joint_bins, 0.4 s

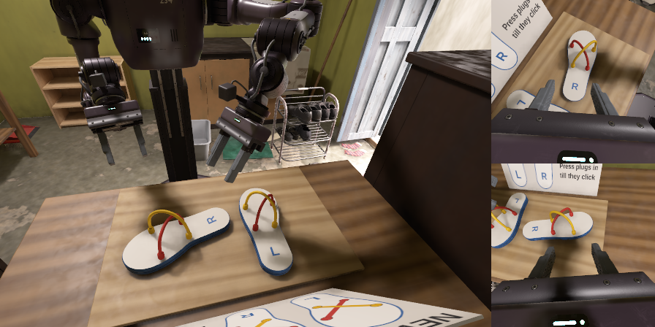R joints -1 5 -18 128 5 -79 3, 522 -110 176, 71 16 -69, 21 -98 -1, 60. L joints 89 38 -91 78 -55 14 66, 634 86 185, 24 -54 -81, -93 -37 -2, 60. Torso joints 729. Camera 1031 9 511, -75 25 -61, 29 96 3

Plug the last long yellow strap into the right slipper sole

done
